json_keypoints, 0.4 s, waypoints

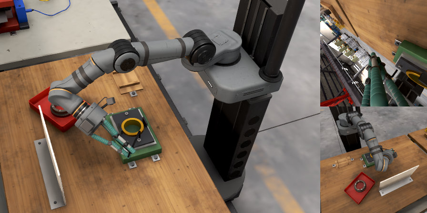R 542 278 113, -56 69 -46, 37 -28 -88, 11. Base. Camera 820 1041 1209, -30 -61 -73, -92 38 6
{"arm": {"points": [609.0, 194.8, 168.1, 535.7, 282.0, 127.4, 547.4, 273.2, 99.6]}, "base": [0.0, 0.0, 0.000]}

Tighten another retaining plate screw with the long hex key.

{"arm": {"points": [610.6, 196.4, 150.4, 538.0, 280.7, 104.6, 545.3, 275.1, 86.8]}, "base": [0.0, -0.1, 0.000]}
